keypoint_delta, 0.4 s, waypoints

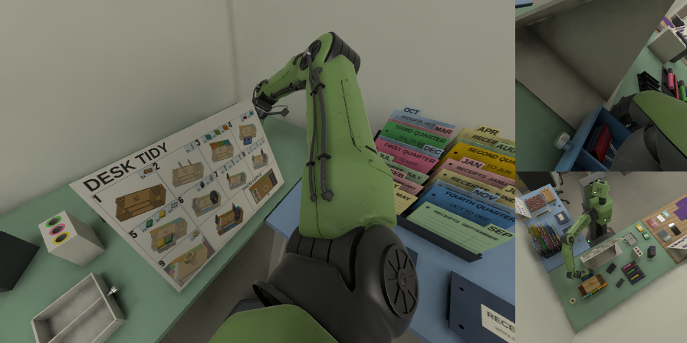R -33 437 547, -9 99 14, -63 5 -78, 96, tips 17 -25 116, 22 116 117, 5 115 120, -11 115 118. Base. Head -49 46. Camera 468, 0 72 70, 100 0 0

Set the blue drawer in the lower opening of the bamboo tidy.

R500500499500499501500499501t493506501i500484505m500489502r501487504 B520500500
